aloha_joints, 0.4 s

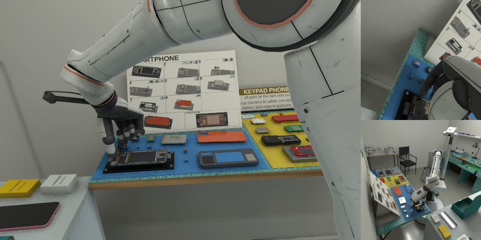R joints 12 21 89 -52 65 56, 670 -216 25, -3 6 -100, 35 -93 -7, 4, tips 25 48 154, 25 86 157, 9 61 101, -14 57 90, -31 57 81. Torso joints 421. Camera 199 216 378, 47 -79 -39, -87 -48 -6
[0.204, 0.372, 1.562, -0.911, 1.137, 0.979, 0.03, 0.025, 0.048, 0.154, 0.025, 0.086, 0.157, 0.009, 0.061, 0.101, -0.014, 0.057, 0.090, -0.031, 0.057, 0.081, 0.421]

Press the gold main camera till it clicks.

[0.210, 0.376, 1.542, -0.908, 1.150, 0.958, 0.03, 0.025, 0.049, 0.154, 0.025, 0.085, 0.156, 0.009, 0.062, 0.105, -0.014, 0.057, 0.094, -0.030, 0.056, 0.084, 0.421]
